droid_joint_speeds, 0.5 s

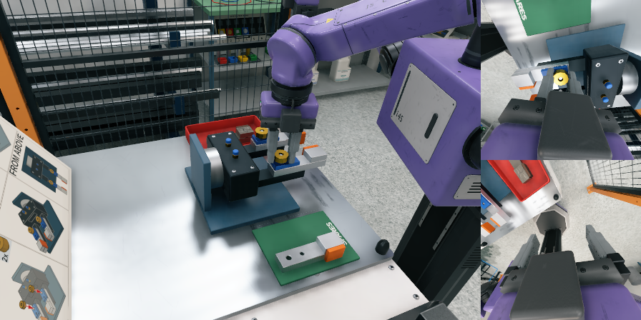R joints 152 50 64 111 -3 -125 99, 378 -192 235, 0 0 -100, 0 -100 0, 94. L joints 164 5 25 107 7 -73 138, 447 119 117, 0 1 -100, 100 -3 0, 28. Torso joints 670. Base. Camera 565 640 502, -6 -79 -61, -100 4 5

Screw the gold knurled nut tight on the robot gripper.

[0.00, 0.00, 0.00, 0.00, 0.00, 0.00, 0.00, 0.00, -0.30, 0.45, 0.41, -0.01, -0.50, -0.27, -1.39, 0.80, -0.001, 0.000, 0.000, 0.000]
